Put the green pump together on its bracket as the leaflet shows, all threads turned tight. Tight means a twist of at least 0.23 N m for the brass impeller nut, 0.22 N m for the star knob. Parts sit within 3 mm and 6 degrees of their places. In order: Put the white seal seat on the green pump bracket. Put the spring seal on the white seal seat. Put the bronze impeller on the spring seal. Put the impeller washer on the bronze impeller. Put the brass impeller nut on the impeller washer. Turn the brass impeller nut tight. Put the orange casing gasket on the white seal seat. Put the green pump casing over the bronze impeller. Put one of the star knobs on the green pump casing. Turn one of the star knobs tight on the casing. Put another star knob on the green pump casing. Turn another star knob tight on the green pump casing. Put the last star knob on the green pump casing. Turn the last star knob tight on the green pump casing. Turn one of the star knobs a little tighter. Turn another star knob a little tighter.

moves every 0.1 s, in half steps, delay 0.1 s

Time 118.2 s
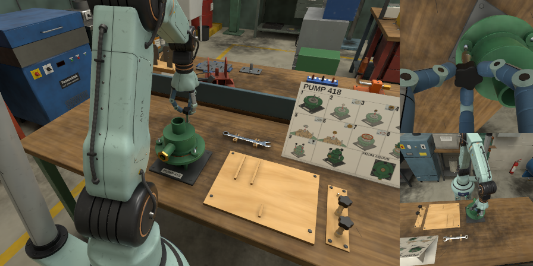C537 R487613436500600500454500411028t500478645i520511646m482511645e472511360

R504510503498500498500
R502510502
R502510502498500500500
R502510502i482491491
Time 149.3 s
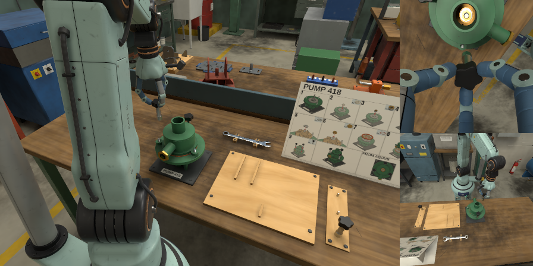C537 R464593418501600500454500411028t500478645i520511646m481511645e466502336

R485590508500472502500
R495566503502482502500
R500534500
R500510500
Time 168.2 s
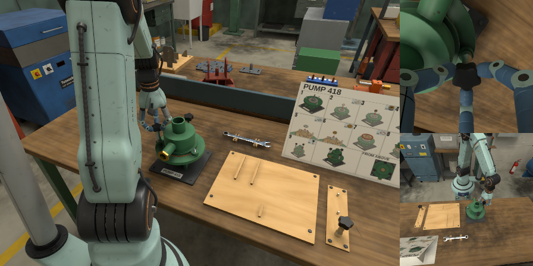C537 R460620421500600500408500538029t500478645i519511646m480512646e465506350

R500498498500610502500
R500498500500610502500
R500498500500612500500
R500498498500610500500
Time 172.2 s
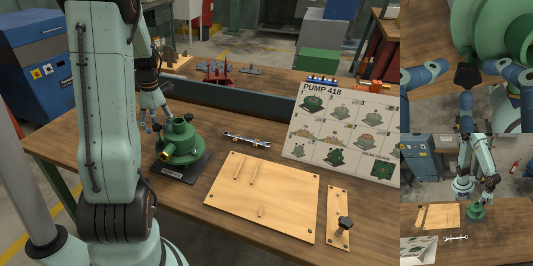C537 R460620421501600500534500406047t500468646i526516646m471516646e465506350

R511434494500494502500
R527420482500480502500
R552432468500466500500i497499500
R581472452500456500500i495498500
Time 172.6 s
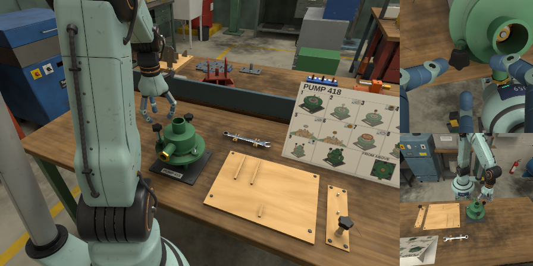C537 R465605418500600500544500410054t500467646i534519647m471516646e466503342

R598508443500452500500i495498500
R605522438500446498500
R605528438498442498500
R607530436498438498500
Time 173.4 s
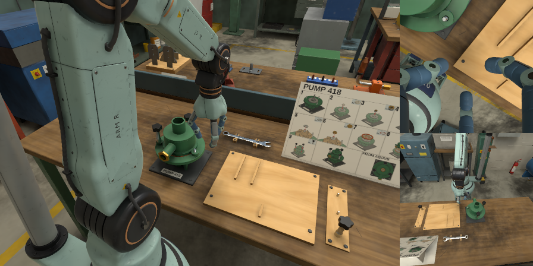C537 R507612393499600500595501470050t500467646i529517647m471516646e467501331

R610530435498430498500
R607528438498432498500
R607528438499430496500
R607528436499432496500
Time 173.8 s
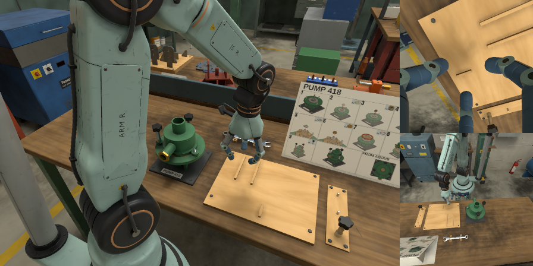C537 R530618379499600501598501522050t500467646i529517647m471516646e474503336

R612530435498432498500
R611530437498432498500
R609528439498434498500
R607528436498436498500
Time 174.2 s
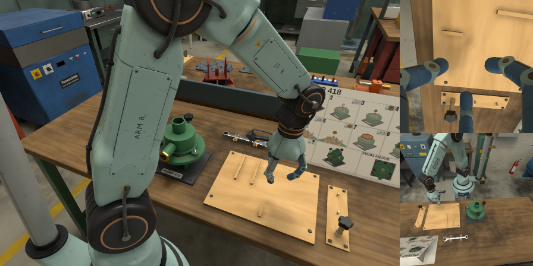C537 R557624363499600501570500572050t500467646i529517647m471516646e490507340

R607530436498440498500
R607530438499442496500
R607528438498444498500
R605528440498450498500
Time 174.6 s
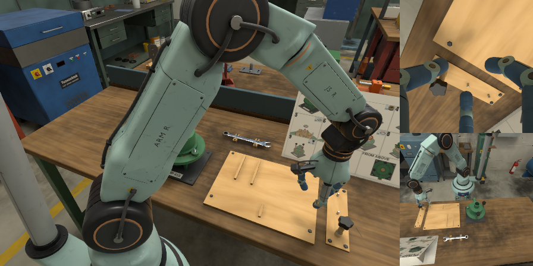C537 R580630349499600501531500595050t500467646i529517647m471516646e508516338

R593530448498458498500
R562532465498472498500
R533528481500484498500
R513514494
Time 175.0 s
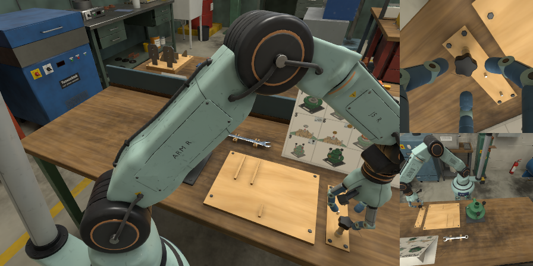C537 R597637339499600500504500600050t500467646i529517647m471516646e523526335

hold
hold
R497514504498488500500
R497528508498478500500
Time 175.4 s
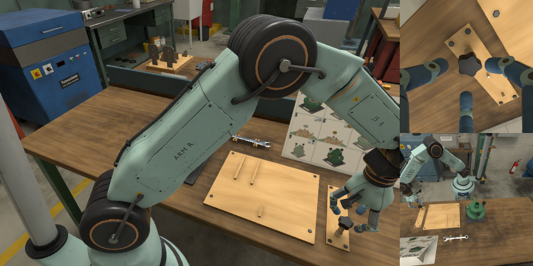C537 R598638338500600500502500600050t500467646i529517647m471516646e525527334

R497534506500484498500
R500530502500494500500
R500518500500498500500
hold
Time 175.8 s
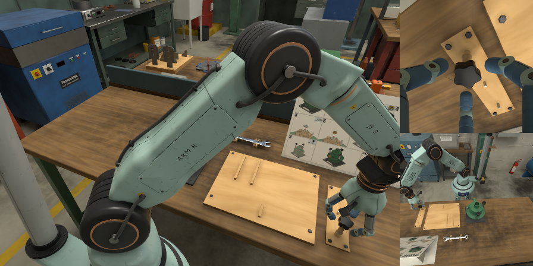C537 R597644339500600500492500600050t500467646i529517647m471516646e527530335

hold
Rt500505500i494497500m505497500
Rt500511500i489494500m510494500
Rt500511500i489494500m510494500
Rt500512500i489493500m511494500
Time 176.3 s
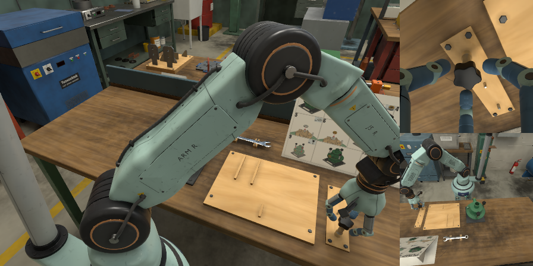C537 R597645339500600500492500600040t500472646i525514647m475514647e527530335

Rt500502499i496498498m503498498
Rt500505496i491494494m509495495
Rt500510494i484491490m515492491
Rt500513495i483490491m516492492
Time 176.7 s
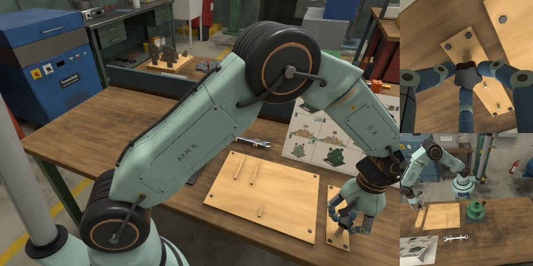C537 R597645339500600500492500600030t500477646i520512647m480511647e527530335

R500498500t500512495
R500486500t500512495
R500474500i483490491m516493492
R496462501500496500500
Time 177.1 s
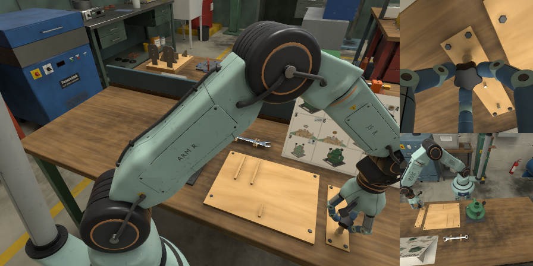C537 R597644339500600500492500600028t500478646i520512646m480510646e527529335

R487456508500492500500
R459456526500478500500
R428456545500460500500
R408458558500448500500
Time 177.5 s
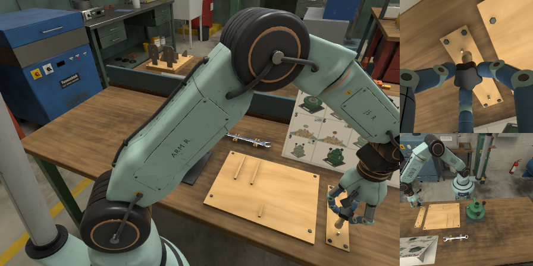C537 R593635342500600500483500599028t500478646i520512646m481510646e520524336

R401462561500442502500
R399464563500436502500
R399464563500434502500
R401464561500432502500
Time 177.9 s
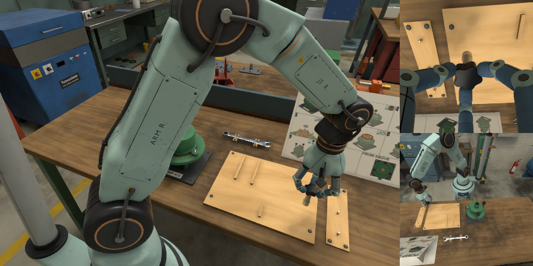C537 R572626355501600500443500582028t500478646i520512646m481510646e502513339

R399464563500430502500
R401464561500430502500
R403466559500430502500i483489491m516494493
R405466560500430502500
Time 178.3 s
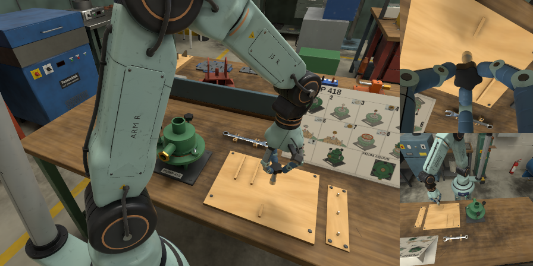C537 R550618369501600500410501543028t500478646i520512646m481510646e485506339

R405464562502430502500
R405464560502432502500
R401464563500430502500
R399464563500430502500
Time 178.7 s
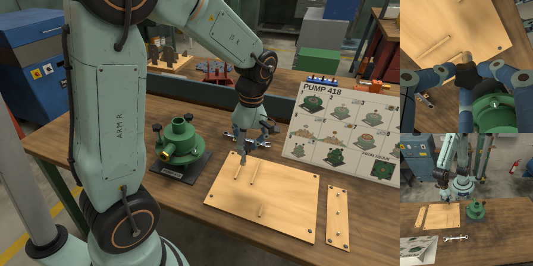C537 R530611382501600500400501492028t500478646i520511646m481510646e472502334

R398464565502432502500
R398466565502436502500
R403474561500440502500
R416504553500448502500
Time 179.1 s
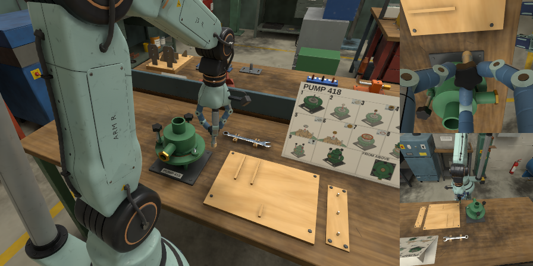C537 R507603396501600500417501444028t500478646i520511646m481510646e466501329

R436534544502458502500
R463550527502472502500
R486550512502482502500
R497530504
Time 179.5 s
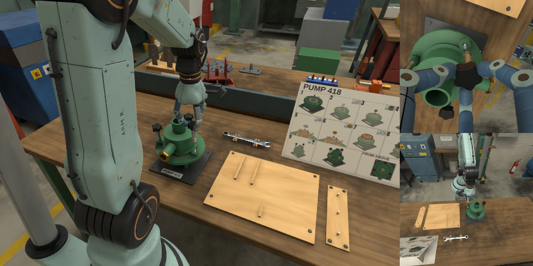C537 R493608405501600499440500420028t500478646i520511646m481510646e468502333

R500510500
hold
hold
R502500500
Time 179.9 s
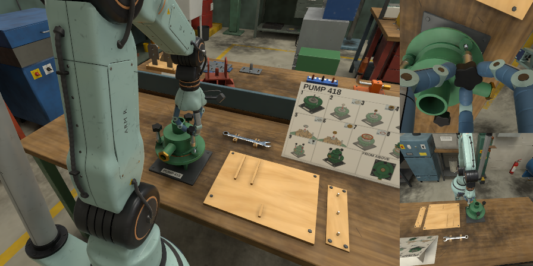C537 R493612405500600500442500418028t500478646i520511646m481510646e468502335

R502506500
R502510502
R502510502
R504510501
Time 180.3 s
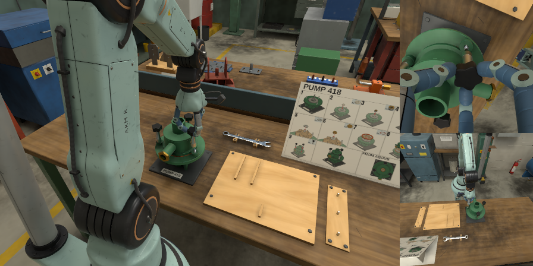C537 R493613405500600500442500418028t500478646i520511646m481510646e469502336

R504510501498500498500
R502510500
R502510502
R502510500
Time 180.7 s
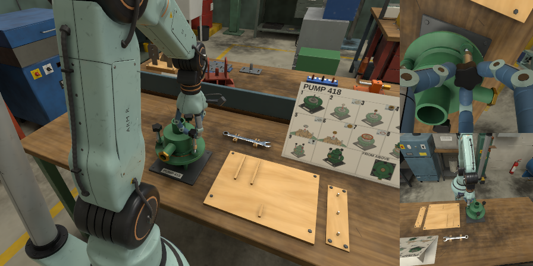C537 R494615405501600499442500418028t500478646i520511646m481510646e469503338

R500510500m516495493
R500510500
R500510500
R500512500
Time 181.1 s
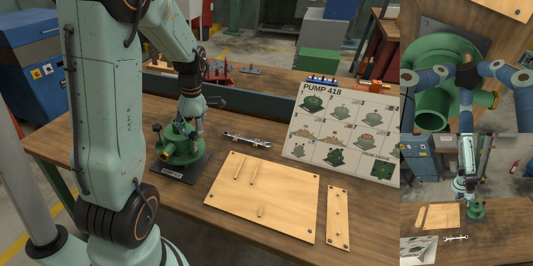C537 R494618405501600499442500418028t500478646i520511646m481511646e470503339

R500510500
R500506500
R500500500
hold
hold
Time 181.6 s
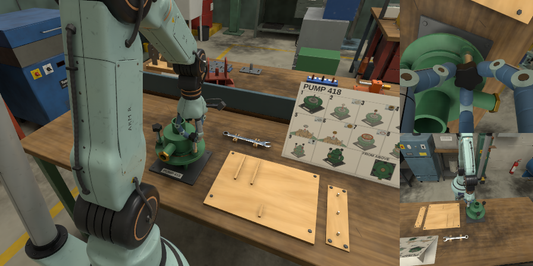C537 R494619405501600499442500418028t500478646i520511646m481511646e470503340

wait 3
R500500500500514500500
R502500500500536500500
R502500500500568500500
R502500500500598500500i482491491m515493493
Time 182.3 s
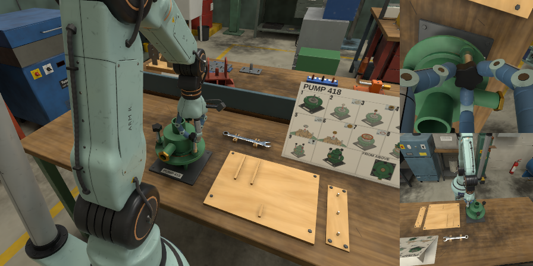C537 R494619405501600499432500427028t500478646i520511646m482512646e470503341

R504500499500610500500
R504500499500614500500
R502500498500612500500
R502500498502614500500
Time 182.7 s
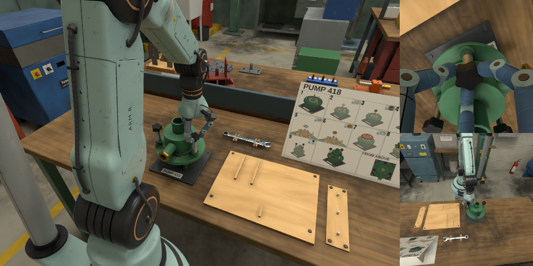C537 R494619405500600499400500496028t500479645i520511646m482512646e470504341

R502500498502614500500
R502500498500614502500
R502500498500612502500
R500500498500614500500t501511495i481491491m514492493
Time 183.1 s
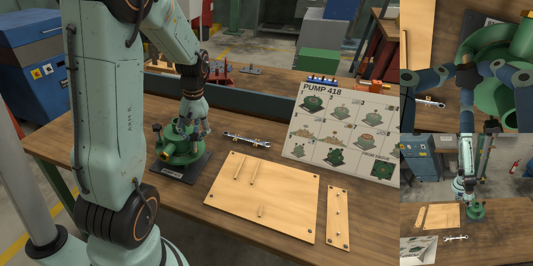C537 R495619405499600500425500566028t500479645i521511646m482512646e471504341

R501500496500614500500
R500500498500614500500
R500500498500614500500
R498500498500614502500
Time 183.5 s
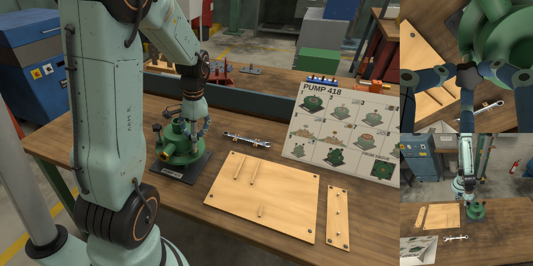C537 R494620404499600500512500599028t500479645i521511646m482511646e470503340

R498500498500614502500
R500500498500612500500
R498500500500614500500
R498500500500612500500
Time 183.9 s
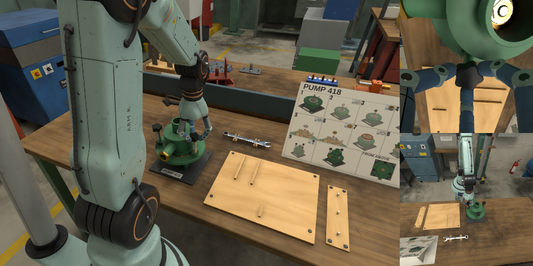C537 R494620404499600501583500555028t500479645i521511646m482511645e470503339

R500500500500610500500
R500500500500610500500t501512495i480492491m513492494
R500500500500612500500
R500500502500614500500
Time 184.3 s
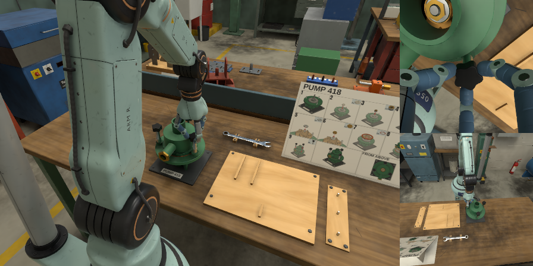C537 R494620404500600501597500474028t500478645i521511646m482511645e470503339

R500500502500612500500
R500500502500614500500
R500500500500616500500
R502500500502606500500
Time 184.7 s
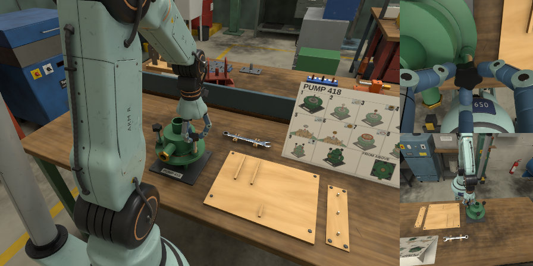C537 R493620405501600500543500410028t500478646i520512646m481510646e470503340

R500500500502564500500
R500500500500524500500t501512495i481491490m515494493
hold
hold
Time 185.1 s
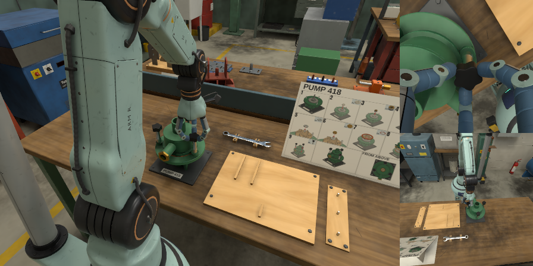C537 R494620405501600500493500400028t500478646i519512646m481510646e470503340

R502490498t501509496i485493493m511496495
R503480496500498500500t500503499i495497498m504498499
R503474496500494500500t500499500i501501500m499500500
R503476496500488500500t500497500i503501500m498502500
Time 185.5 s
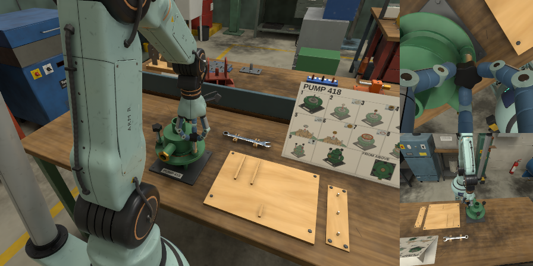C537 R494618405501600500494500400029t500478646i519512646m480510646e470503339

R502488500500466500500t500494500i507503501m495504500
R500498502500440500500t500495501
R500500502498414500500t500496500m496503500
R500500500498398500500t500498501i502501500m498502501
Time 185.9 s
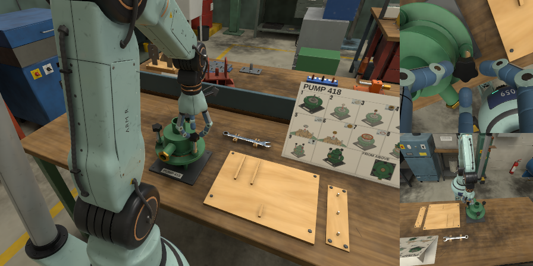C537 R494615405501600500520500402037t500473646i523514646m477512646e469503337

R500500500500392500500
R500500500500390500500t500499500
R500500500498390500500m500501500
R500500500498390500500
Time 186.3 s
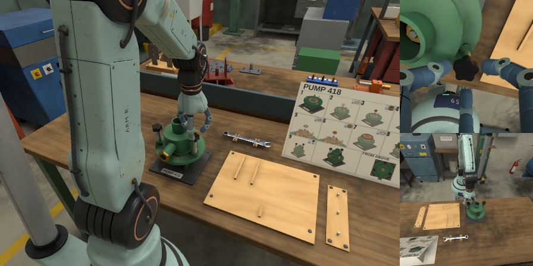C537 R494615405501600500584499447042t500471647i525515647m475514647e469503337

R500500500500390502500
R500500500500390502500
R500500500500390500500
R500500500500390500500
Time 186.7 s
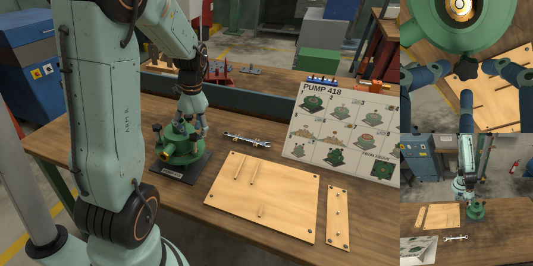C537 R494615405500600500596500527043t500471646i525515647m475515647e469503337

R500500500500388500500
R500500500500390500500
R500500500500392500500
R500500500500392498500
